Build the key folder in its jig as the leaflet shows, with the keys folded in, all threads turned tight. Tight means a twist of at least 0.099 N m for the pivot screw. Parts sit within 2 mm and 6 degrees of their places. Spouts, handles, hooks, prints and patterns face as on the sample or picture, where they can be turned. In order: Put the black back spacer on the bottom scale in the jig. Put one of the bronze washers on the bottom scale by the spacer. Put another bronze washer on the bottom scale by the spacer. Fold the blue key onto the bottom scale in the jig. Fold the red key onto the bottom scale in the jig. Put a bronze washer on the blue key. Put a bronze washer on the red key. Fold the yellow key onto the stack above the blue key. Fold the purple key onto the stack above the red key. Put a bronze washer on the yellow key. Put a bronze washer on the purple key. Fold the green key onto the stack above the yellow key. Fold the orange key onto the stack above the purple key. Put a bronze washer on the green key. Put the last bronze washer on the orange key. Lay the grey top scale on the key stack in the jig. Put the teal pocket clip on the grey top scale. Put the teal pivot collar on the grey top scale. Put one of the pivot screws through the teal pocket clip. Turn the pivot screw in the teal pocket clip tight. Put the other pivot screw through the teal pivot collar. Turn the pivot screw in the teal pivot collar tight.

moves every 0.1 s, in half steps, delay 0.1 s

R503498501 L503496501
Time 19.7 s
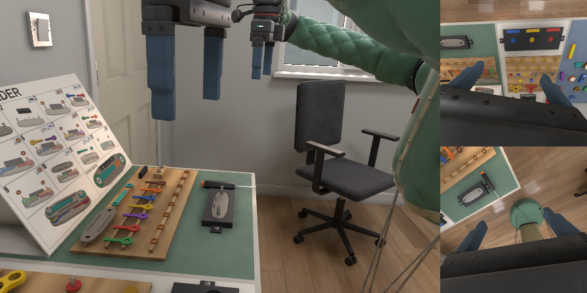C519 R532519459500600500533500594110e566483579 L498516339500600500467500406110e577517257

B500495500
B500482500
B500466500
B500455501
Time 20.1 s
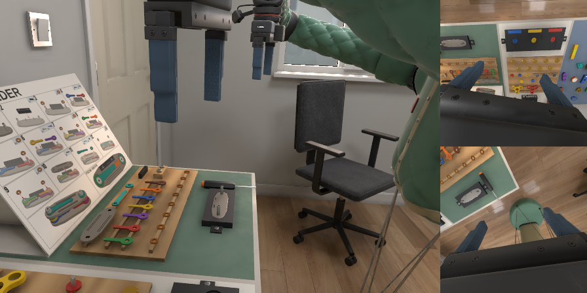C519 R534520464501600501534499594110e570483586 L500517344501600501467501406110e579515264

B501452501
B501457501
B500471500
B500487499
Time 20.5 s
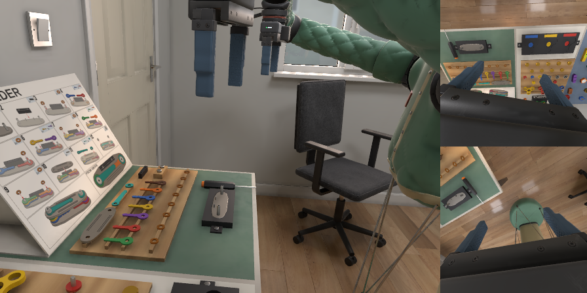C519 R540519483500600499533501594110e574483601 L507515363500600499467499406110e585517280

L499506485
hold
hold
hold
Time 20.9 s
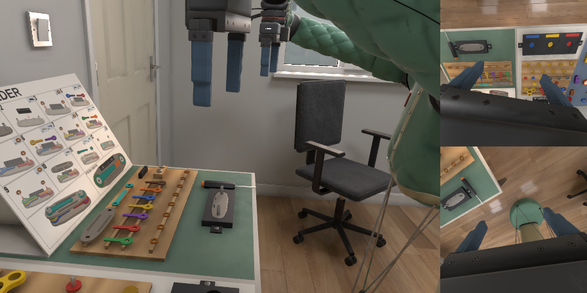C519 R539520481501600501533499594110e574483601 L506517361500600501467501406110e585517281

hold
hold
hold
hold
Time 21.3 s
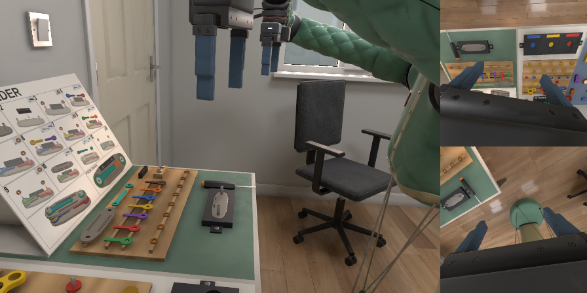C519 R540520482500600500534500594110e575483602 L507516362500600500467500406110e585517281

hold
L504496503
L503494505
L500496509500502500500
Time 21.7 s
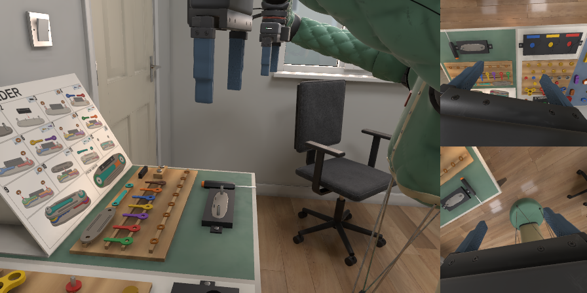C519 R540519482500600500533500594110e575483602 L506516362500600500467500406110e585516281

L494498519500508500500
L486500533500514500460
L473504552500522500460
L465514571500528500460
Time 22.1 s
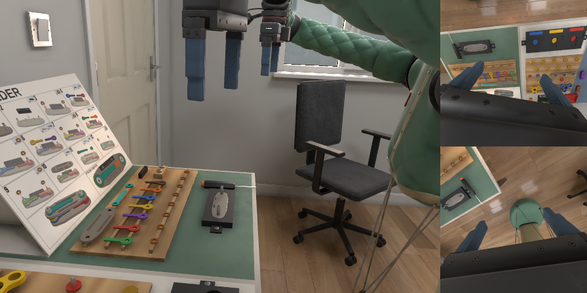C519 R540520482500600500533500594110e575483602 L503517369501600500458500409096e583504282

L456528584501534502460
L451540591501538502460e450380551
L447552596501540502460e435388566
L445564601501542502471e423402577
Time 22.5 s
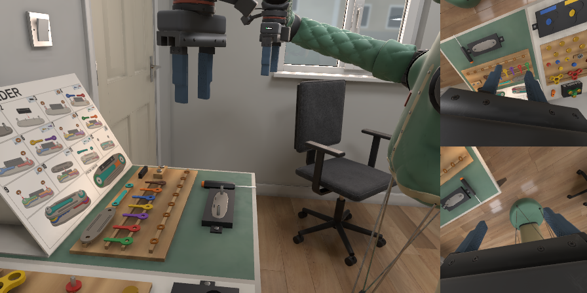C519 R540519482500600500533500594110e574483602 L492525387501600499435500424027e574479292

L445568601501542502500e414420586
L447570601501542502500
L445570601503542501500
L447568601503540501500
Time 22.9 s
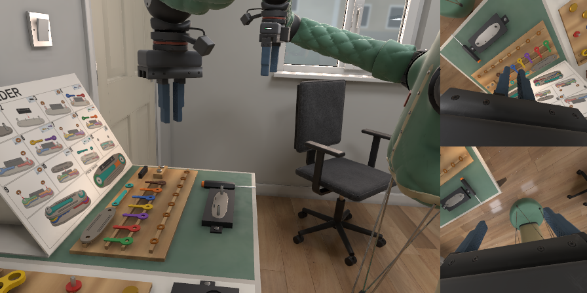C519 R540520482500600500533500594110e574483602 L480540407501600499416500446016e557465309

L445570601501542502500
L447568601501542502500
L445570601501542502500e402510610
L447570601501540502500e408522608
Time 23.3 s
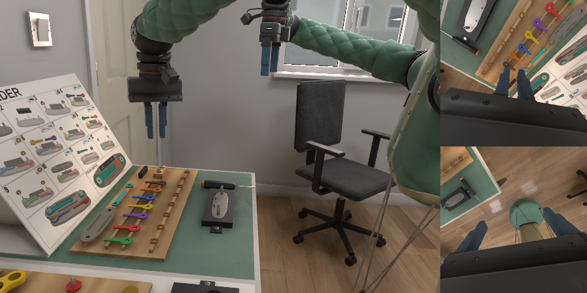C519 R540520482500600500533500594110e574483602 L468556429501600499403500474016e539461331

L449568592501538502500
L454566588503536501500
L461562572503530501500
L472554553501522502500
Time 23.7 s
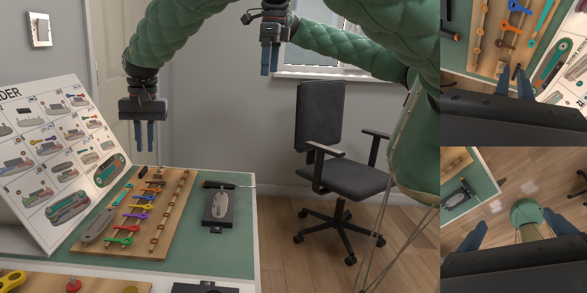C519 R540520482500600500533500594110e574482601 L458571447501600500400501499016e524466350

L482540534501514502500
L491528521501510502500
L496514509
L502506504
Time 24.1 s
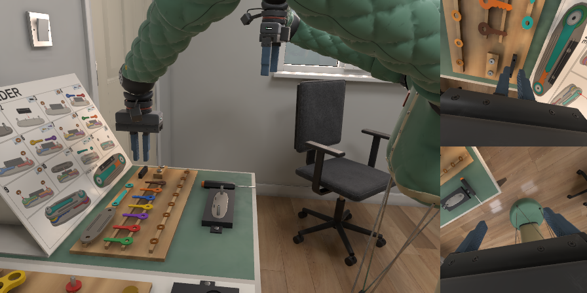C519 R540520482500600500533500594110e574482601 L455578452500600500400500507016e520470356

hold
hold
hold
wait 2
L505492502
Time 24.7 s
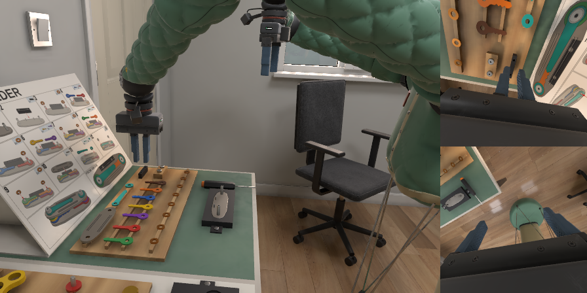C519 R540520482500600500533500594110e574482601 L455578452500600500400500507016e520470356

hold
hold
hold
L504508503
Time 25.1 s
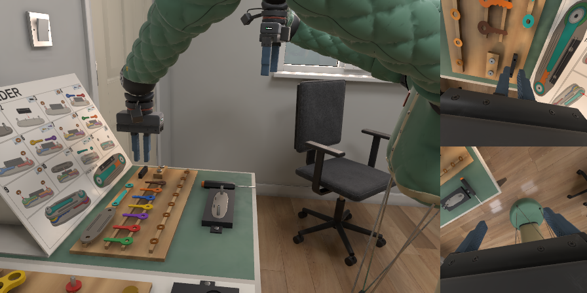C519 R540519482500600500533500594110e574482601 L455578452500600500400500507016e520470356

L506522506
L506532506
L503534505
L504528503
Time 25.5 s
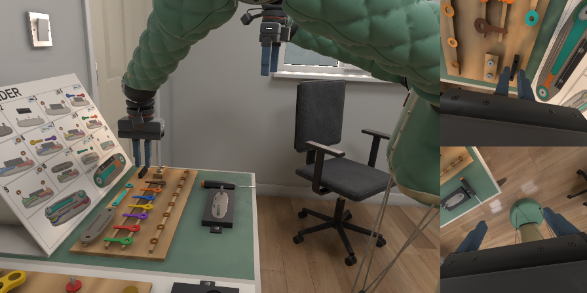C519 R540520482500600500533500594110e574482601 L456584453500600500400500507016e519472357

L503518501
L502508499
hold
L503498501
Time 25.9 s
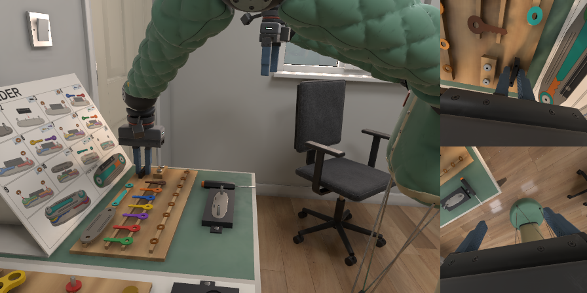C519 R540519482500600500533500594110e574482601 L456588453500600500400500507016e518473358

L503496501500500500484
hold
hold
hold
hold
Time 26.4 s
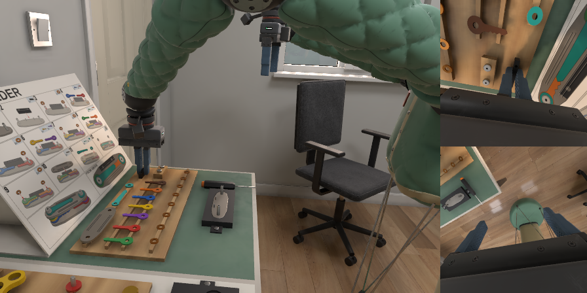C519 R540520482500600500533500594110e574482601 L456588453500600500400500507008e518473358

L503490501
L503484501
L503478501
L504472500
L510468497
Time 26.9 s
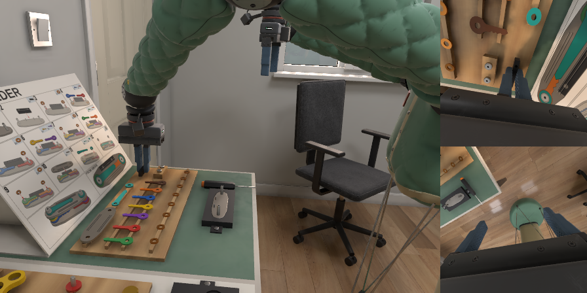C519 R540520482500600500533500594110e574482601 L456585453500600500400500507008e519472357

L519470488
L540474472
L560474455
L575480445e532502436
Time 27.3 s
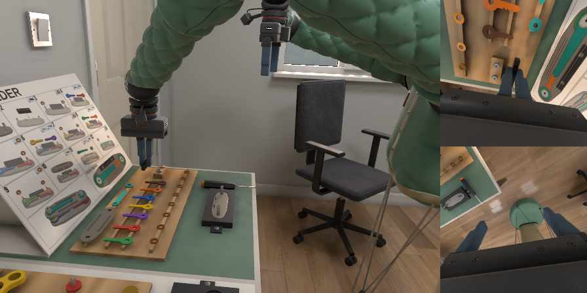C519 R540520482500600500533500594110e574482601 L461579448500600500400500507008e524468349

L582484441e536506431
L584492437e538510430
L584496437e539512432
L583498438e541514433
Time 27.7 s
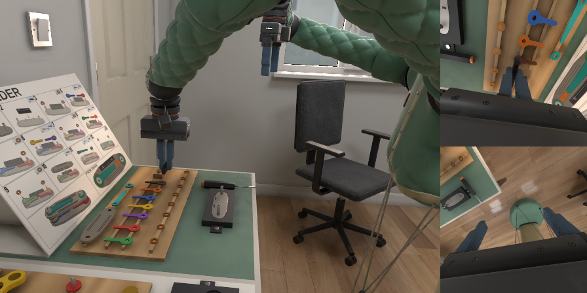C519 R540519482500600500533500594110e574482601 L478577436500600500400500507008e534469332

L583500438e545520431
L584502437e549526429
L584504440e549534429
L575508445
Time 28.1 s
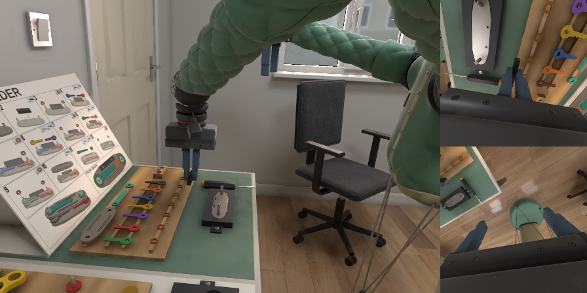C519 R540519482500600500533500594110e574482602 L495578422500600500400500507008e547474314

L561510457
L540512472
L519512488
hold
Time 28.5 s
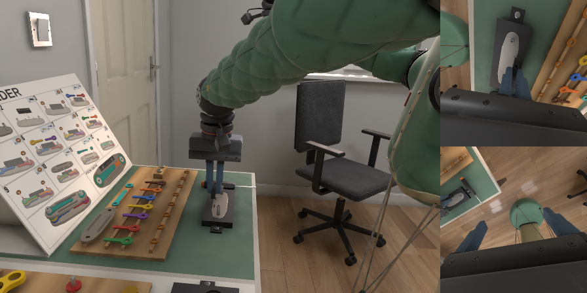C519 R540519482500600500533500594110e574483602 L506581414500600500400500507008e553479307

L503500501
hold
hold
L503496501500502500500
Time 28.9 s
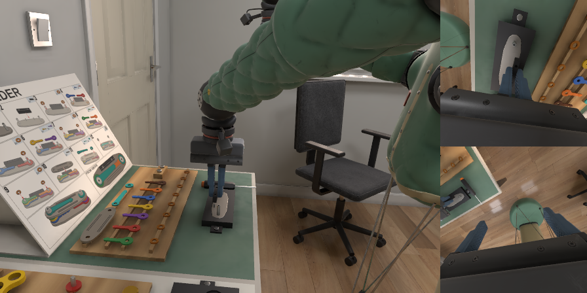C519 R540520482500600500533500594110e574482602 L506582414500600500400500507008e553479306

L500498500
L498500501
L501502502
L503502501
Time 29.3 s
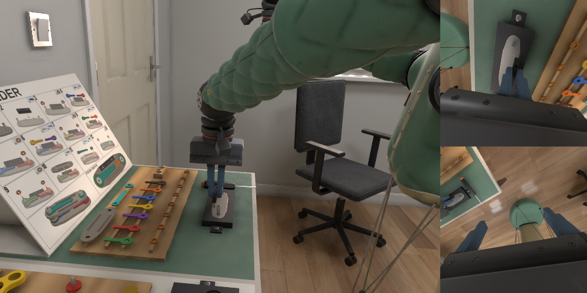C519 R540520482500600500533500594110e574483602 L506582414500600500400500508008e552479307

L504504500
L503504501
L503506501
L503506501
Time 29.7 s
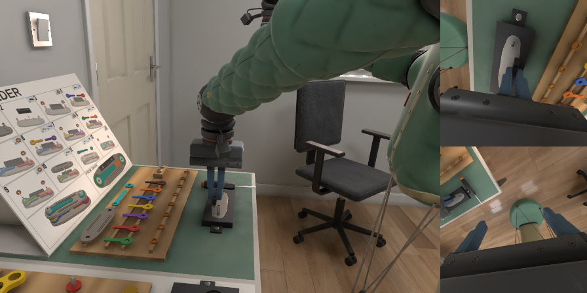C519 R540519482500600500533500594110e574482602 L506584414500600500400500508008e552480307

L503506501
L503506501
L503506501
hold
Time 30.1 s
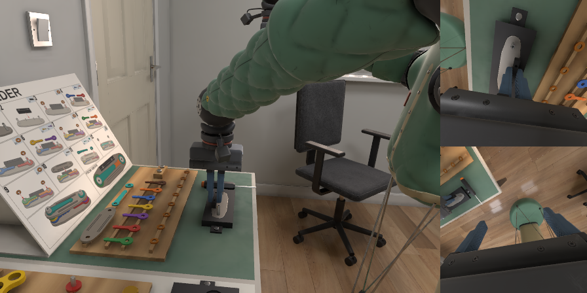C519 R540520482500600500533500594110e574482602 L506586414500600500400500508008e551480308

L503500501
hold
hold
L503496501
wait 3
L503496501500500500510
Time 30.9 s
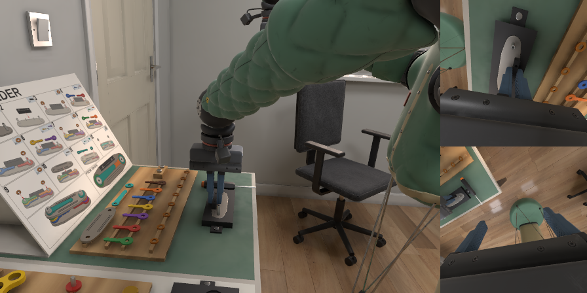C519 R540520482500600500533500594110e574483602 L506586414500600500400500508008e551480308

L503496501500500500508
hold
hold
hold
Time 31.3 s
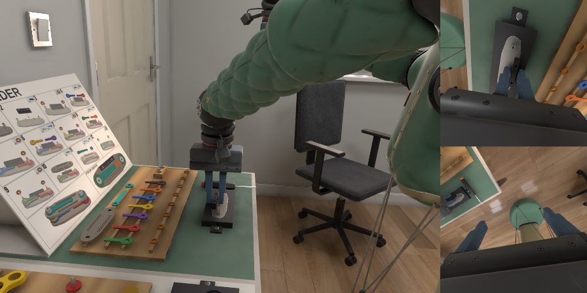C519 R540520482500600500533500594110e574482602 L506586414501600500400501508016e551480308

L503488501
L503480501499500503500
L503470501
L496466500
L478466498
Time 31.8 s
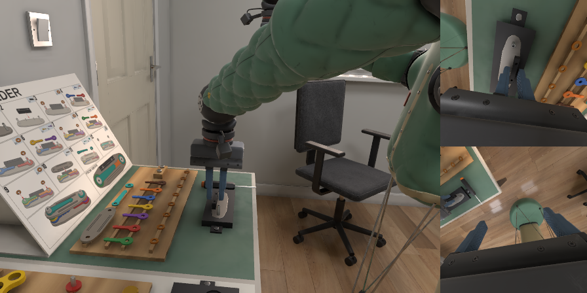C519 R540520482500600500533500594110e574482602 L506582414499600500400499508016e553479307

L459472495500500500507
L441482491
L425492487
L420500486e468498530
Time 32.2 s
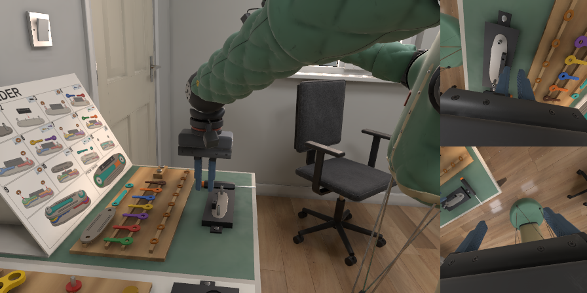C519 R540520482500600500533500594110e574483602 L495577412500600500400500508023e551476309

L433508488e468504528
L452518491
L476518497
L493510499
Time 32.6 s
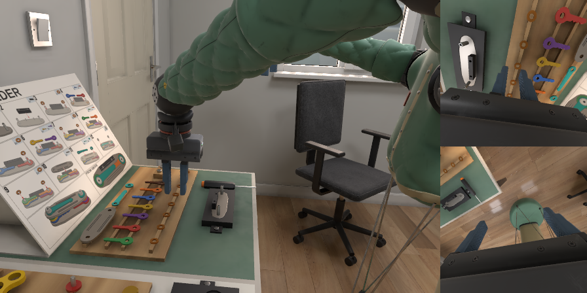C519 R540520482500600500533500594110e574482602 L482581410500600500400500508023e547477313

hold
L503496501500498500500
hold
hold
